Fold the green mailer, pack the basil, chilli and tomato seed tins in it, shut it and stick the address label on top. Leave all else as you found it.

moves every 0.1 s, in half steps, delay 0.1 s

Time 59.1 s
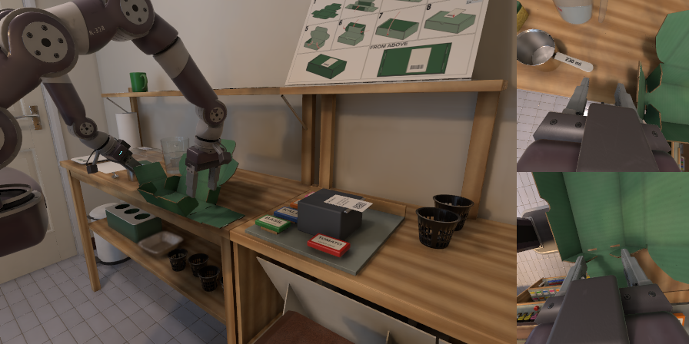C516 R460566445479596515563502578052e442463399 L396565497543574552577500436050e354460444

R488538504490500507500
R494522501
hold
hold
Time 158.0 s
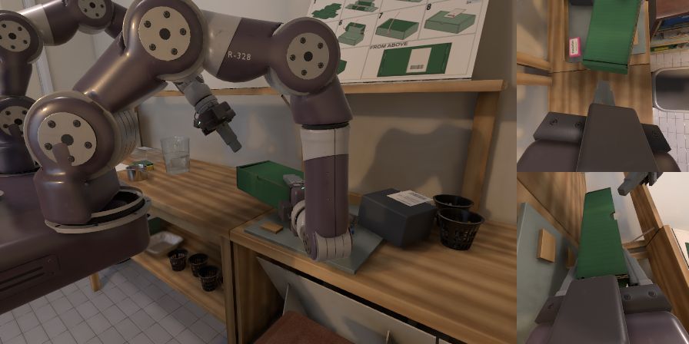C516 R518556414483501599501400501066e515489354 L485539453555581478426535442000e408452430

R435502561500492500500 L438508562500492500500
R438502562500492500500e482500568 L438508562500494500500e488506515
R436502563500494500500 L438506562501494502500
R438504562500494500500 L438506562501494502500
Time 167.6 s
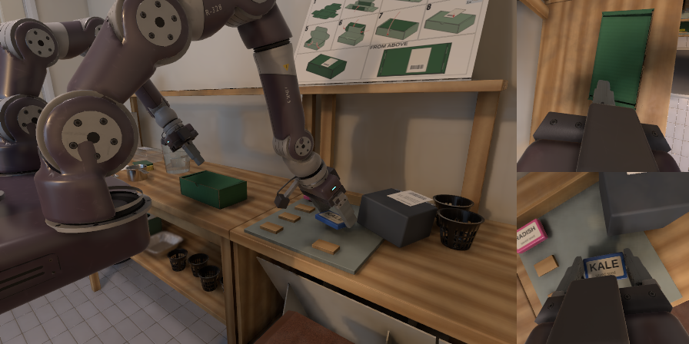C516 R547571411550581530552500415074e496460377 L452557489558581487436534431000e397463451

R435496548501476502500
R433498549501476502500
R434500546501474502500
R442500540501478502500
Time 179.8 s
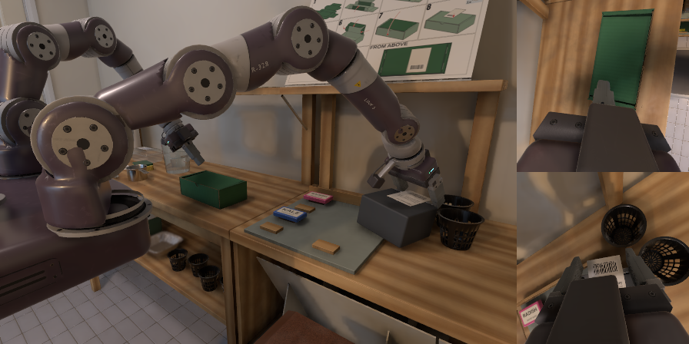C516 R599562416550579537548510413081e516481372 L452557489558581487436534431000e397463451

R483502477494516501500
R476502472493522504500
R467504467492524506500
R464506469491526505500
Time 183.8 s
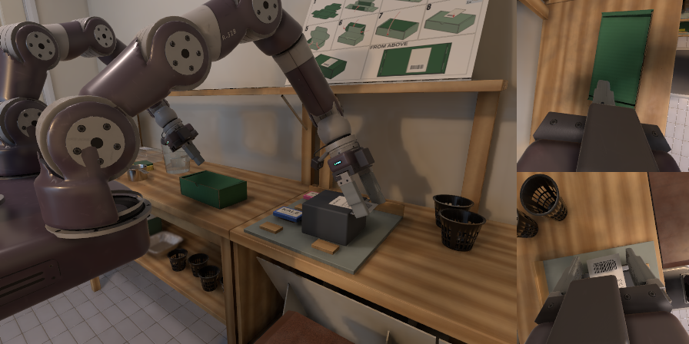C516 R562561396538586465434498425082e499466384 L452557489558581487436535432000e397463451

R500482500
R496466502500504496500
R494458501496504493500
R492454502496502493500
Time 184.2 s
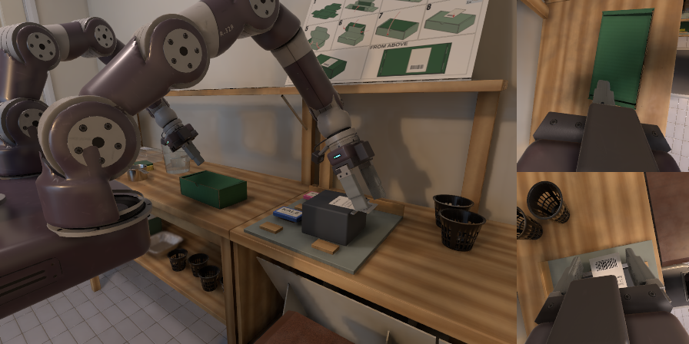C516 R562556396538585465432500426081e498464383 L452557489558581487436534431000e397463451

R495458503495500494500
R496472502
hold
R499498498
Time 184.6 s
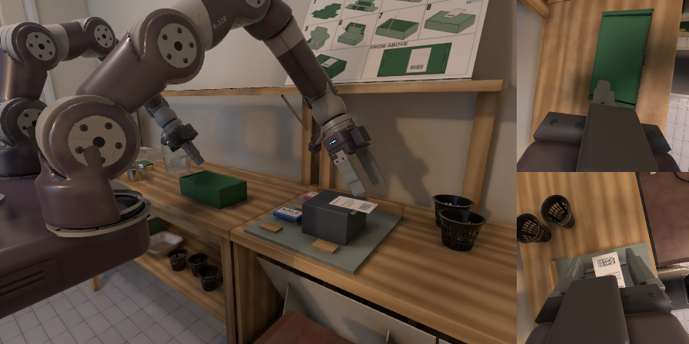C516 R561549397541583462432500427081e495461383 L452557489558581487436534431000e397463451

hold
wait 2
R499496494499476498460
R499494489496450497460
R495494487496436497474
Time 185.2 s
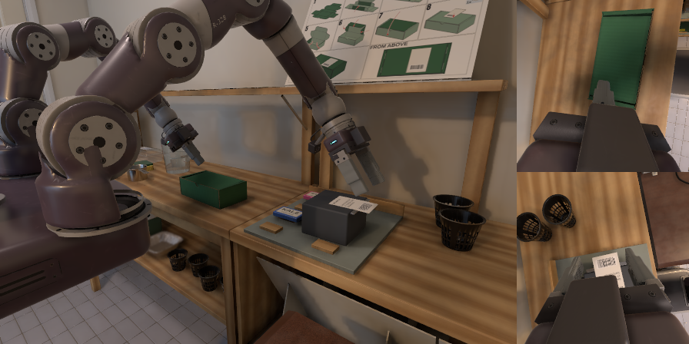C516 R561549396544583464437500422066e494459382 L452557489558581487436534431000e397463451

R495492487495432496500
R495492487494430497500
R494494489495428498500
R493494490496430497500e491476453
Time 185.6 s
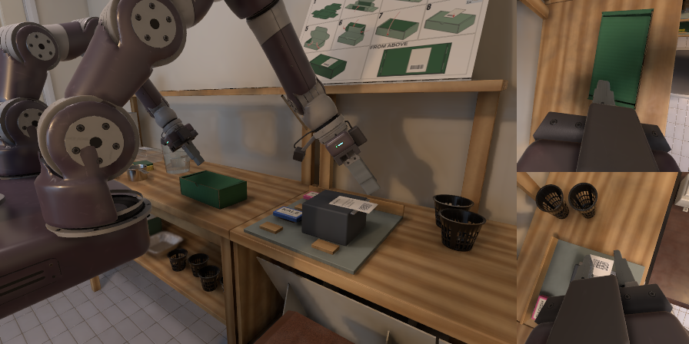C516 R561548394558580484477498403040e489451373 L452557489558581487436534431000e397463451

R490494489496432497500e495482455
R489496492496446497500
R492496493497462499500
R494496497497468499500
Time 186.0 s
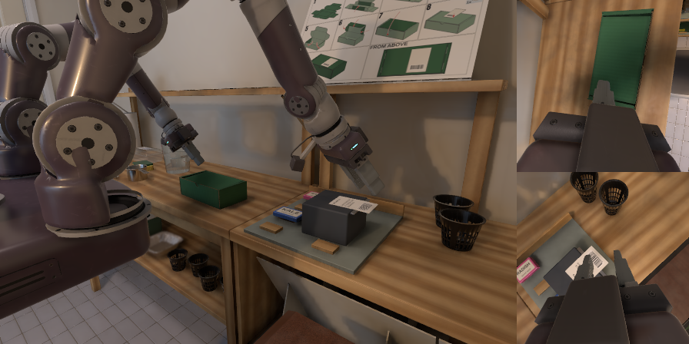C516 R559547392560579514531493405040e486447364 L452557489558581487436534431000e397463451

R494496497497468499500
R494496492495466496500
R490500485492460493500
R488502486490456489500e456558467
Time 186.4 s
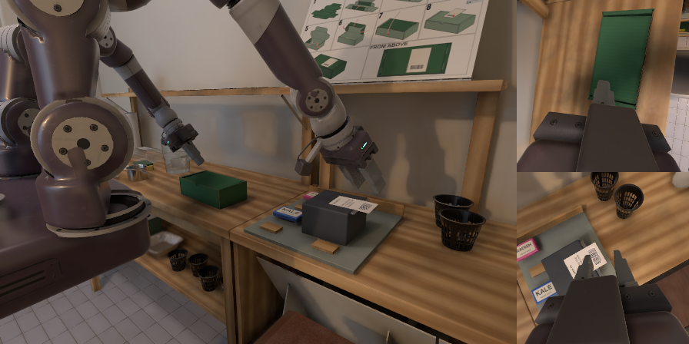C516 R558546391556578526552490415040e478455356 L452557489558581487436534431000e397463451

R490500489490458485500e488514481
R494502489487460480500e501494488
R495502487485462476500e503494492
R496502484483462473500e503496492
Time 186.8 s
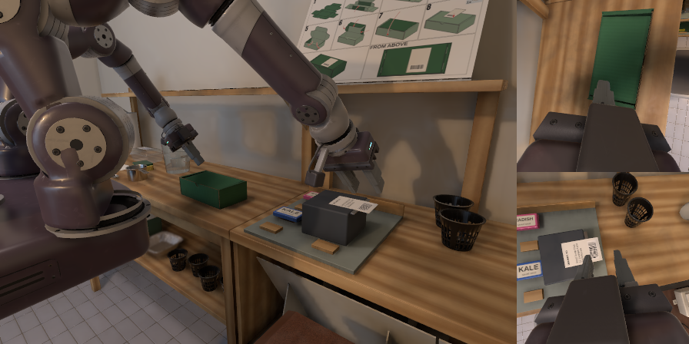C516 R557546389555575536572479434040e472462351 L452557489558581487436534431000e397463451

R496500484481460467500e503498492
R496500484479456464500e504500491
R495502482477452460500e507504487
R495502482478450457500e513504486
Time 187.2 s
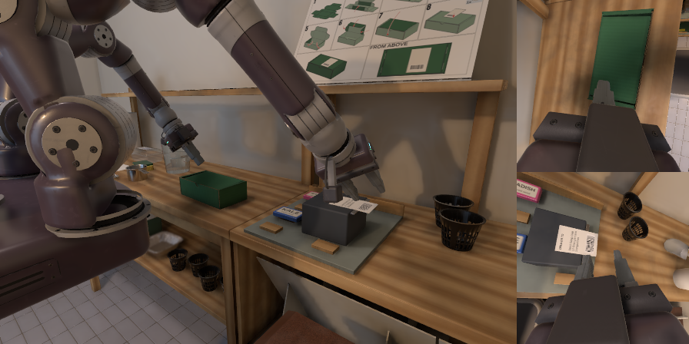C516 R556547386559568544581455462040e472461349 L452557489558581487436535431000e397463451

R493502483477450456500
R493502481475448457500
R491502482475448457500
R491502482478450457500
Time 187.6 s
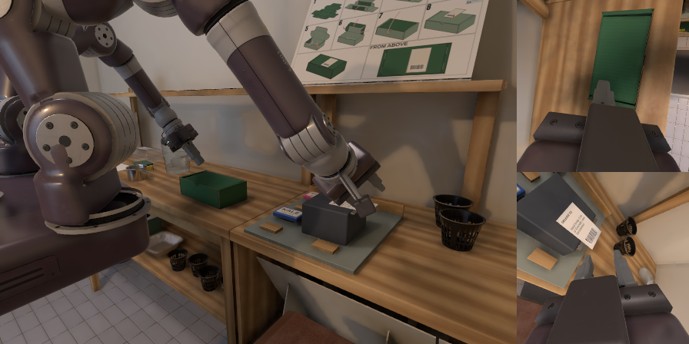C516 R555547382560557557565425507040e474464345 L452557489558581487436534431000e397463452

R492502484480454461500
R491502487483462468500
R494500492491478482500
hold
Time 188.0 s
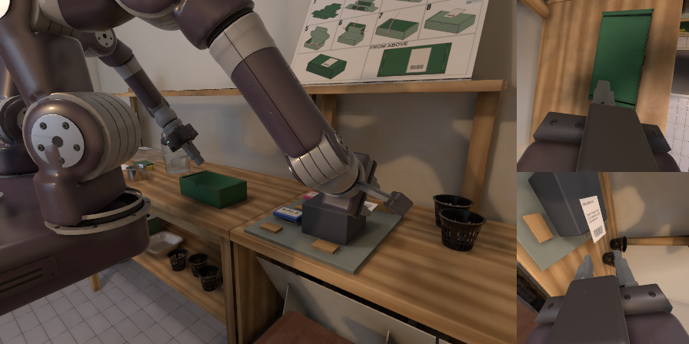C516 R553548379554550568534413537040e476468341 L452557489558581487436534431000e397463452

hold
R502504504504500498500 L497500495490496503525
R503512510508500494500 L497500490479492507500
R503514510510500493500e520520499 L499500489475492508500e504504507
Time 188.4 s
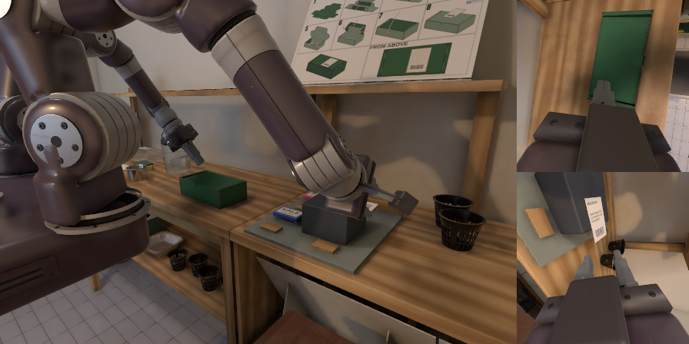C516 R553549379553549569530413539040e477469341 L452557489557581486436534431000e398463452

R503514510510500493500e522518500 L499502489475492508500e508512516
R503514510510500493500e521522501 L499502489473492509500e508512520
R502514508510500493500 L498500492473490509500
R506520515515498490500 L498500492480492506500
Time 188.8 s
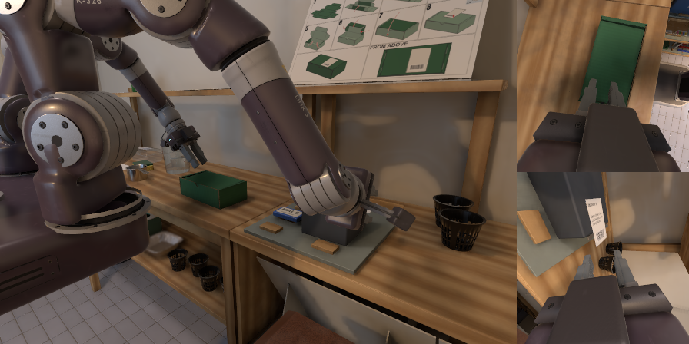C516 R554553381555541573525409532040e481474341 L452558487553581473440513421025e399465456

R510532528523498483500e555556505
R517534541524500481500e568558514
R526528550518502486500e560550525
R527516551511500492500e545534531
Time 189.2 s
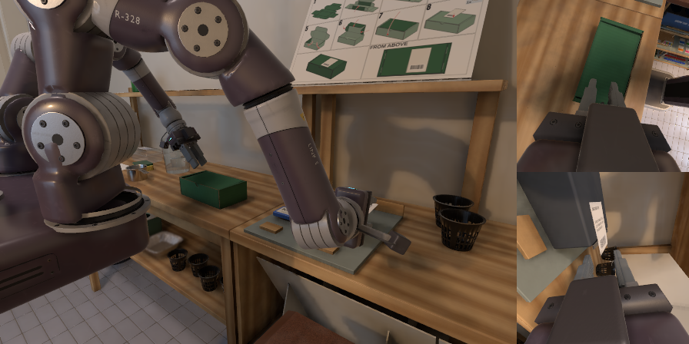C516 R557559388558524578515403519040e491484342 L452558486552579468443504418025e400465458

R526508550506500495500e534524530
R520502535
R508498516
hold
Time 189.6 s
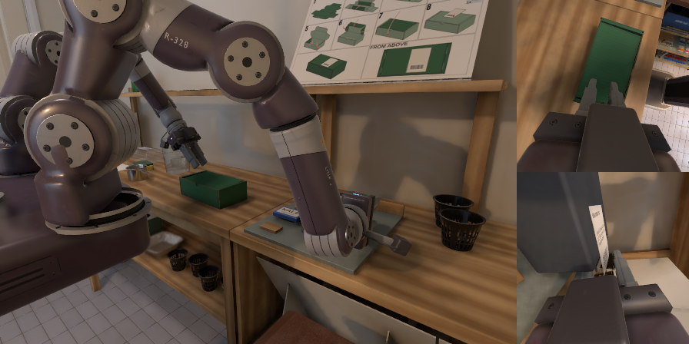C516 R563562398558517579511402514040e499490348 L452558486552580468443504418025e400465458

hold
hold
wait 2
L497498499
L496498500
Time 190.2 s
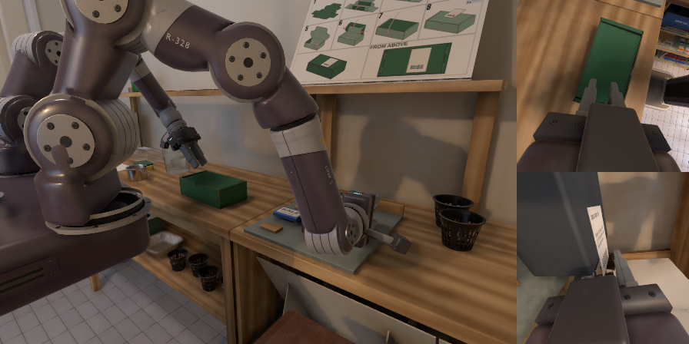C516 R564562398559517579511402514040e499490348 L452558486552579468442504418025e400465458

hold
hold
Le510488515
hold
hold
R499498498500500500460
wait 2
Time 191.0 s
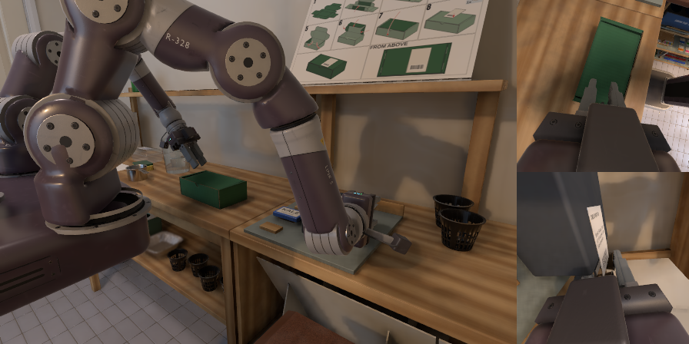C516 R564562398559517579511402514040e499490348 L452558486552579468442504418025e400465459

R497502499
hold
hold
R498506496
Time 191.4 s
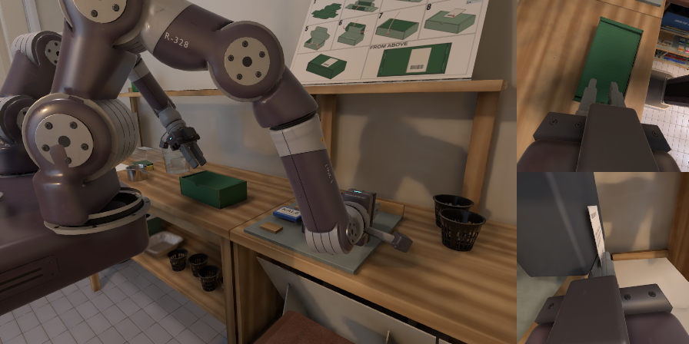C516 R564560398559516579510401513004e499490348 L452558486552579468442504418025e400465459

R506492490
R519472481497500499500
R532446461495500494500
R521436449493500490500
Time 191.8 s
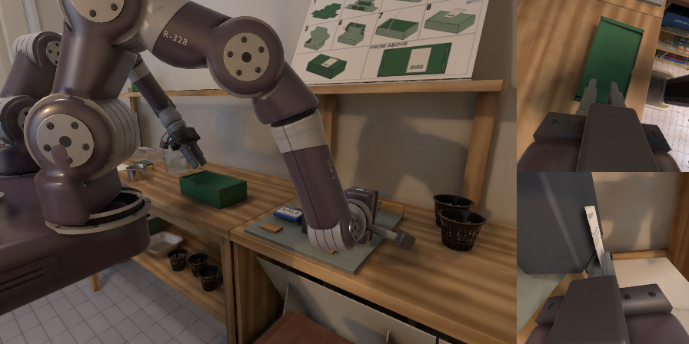C516 R566558397559517579510401514004e499488347 L452558486552579468442504418025e400465459

R468444456494502492500
R415462475497502495500
R396480516498500496500e449460511 Le500502500
R400492555497500495500
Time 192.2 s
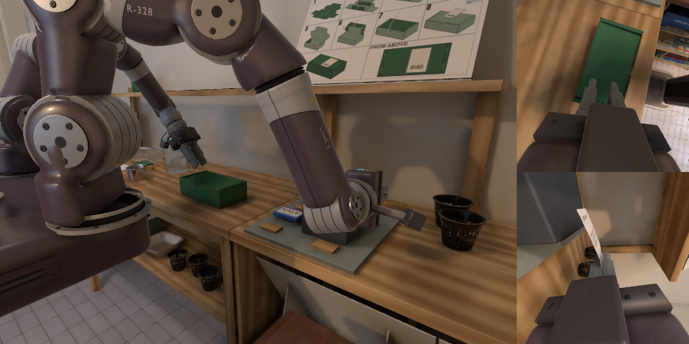C516 R560547388561518577505402518004e490477343 L452558486552579468442504418025e400465458

R405498577497502495500
R408502582497504495500
R409500581495502494500
R408500579495502494500
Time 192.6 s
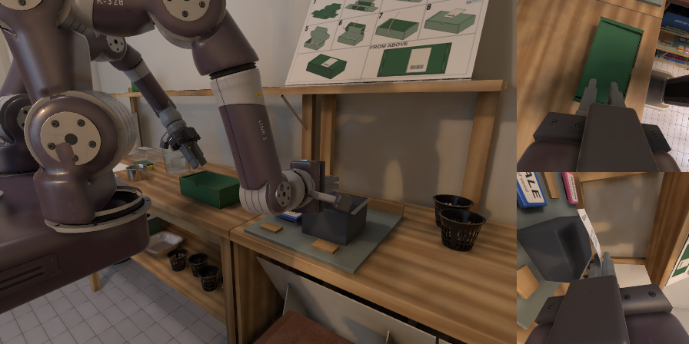C516 R540546403564517575502402521004e480472352 L452558486552579468442504418025e400465459

R408500579495502494500
R411500580496504493500
R414500581497504495500
R414498581495502496500
